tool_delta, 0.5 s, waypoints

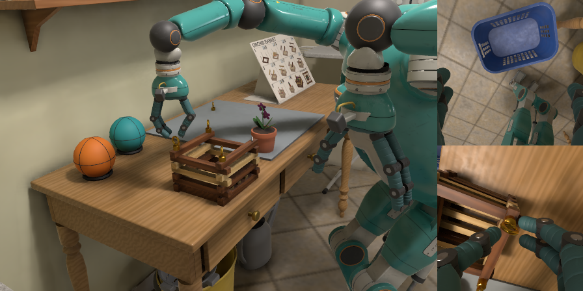R -130 341 923, -1 100 2, -99 -1 16, 19, tips 0 -19 145, 12 17 147, -12 18 146. L 203 295 538, 0 100 0, -62 0 79, 126, tips 0 75 145, 12 -74 147, -12 -74 147. Base. Camera 514, -2 39 92, 100 5 0

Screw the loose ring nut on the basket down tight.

R497494500500500363501t500500500i500500500m500500500 L500500500 B500500500
